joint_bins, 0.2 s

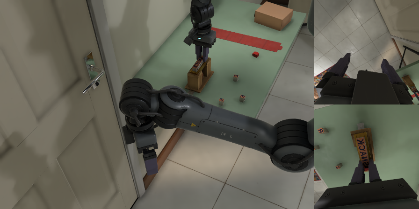R joints -26 101 -31 113 -33 -10 -118, 224 -517 903, 0 0 -100, 71 -71 0, 17. L joints 37 -15 -25 73 10 -112 20, 563 -14 1054, 0 0 -100, 0 -100 0, 94. Torso joints 556. Base. Camera 616 544 1806, -12 -69 -72, -96 26 -9

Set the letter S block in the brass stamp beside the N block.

128 128 128 128 128 128 128 92 128 128 128 128 128 128 128 255 128 128 128 128
